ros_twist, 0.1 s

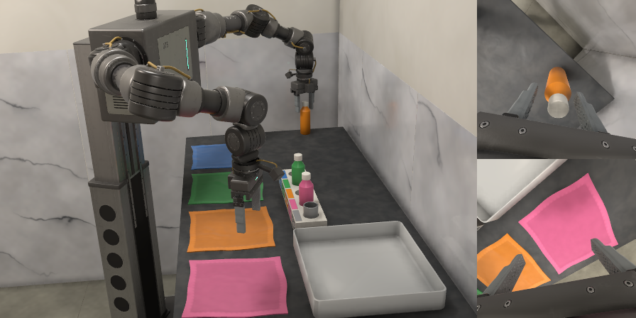R 461 -347 184, 0 0 -100, 0 -100 0, 110. L 347 761 117, 0 0 -100, 63 77 0, 61. Base. Camera 879 -1537 855, -32 87 -38, 94 32 -5

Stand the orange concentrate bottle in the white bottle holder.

right_twist: {linear: {x: 0.000, y: 0.000, z: 0.000}, angular: {x: 0.00, y: 0.00, z: 0.00}}
right_gripper: {position: 0.110}
left_twist: {linear: {x: 0.006, y: 0.002, z: -0.100}, angular: {x: 0.00, y: 0.00, z: 0.00}}
left_gripper: {position: 0.061}
cmd_vel: {linear: {x: 0.000, y: 0.000}, angular: {z: 0.00}}
